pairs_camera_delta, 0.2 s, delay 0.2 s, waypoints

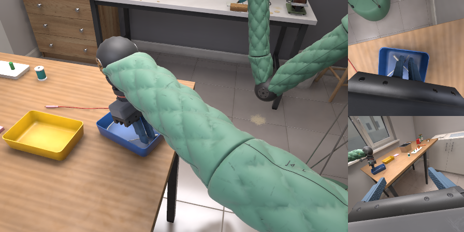R 151 -484 984, -85 45 -26, -50 -55 67, 110. L -67 49 661, 23 81 55, -62 56 -56, 13. Camera 504, 3 -75 -66

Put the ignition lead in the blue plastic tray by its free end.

R: position x=+0 y=+1 z=+0 rotation rx=+0.0 ry=-0.1 rz=+0.0 | L: position x=+1 y=-12 z=-34 rotation rx=+0.0 ry=-0.1 rz=-0.1 grip=+3
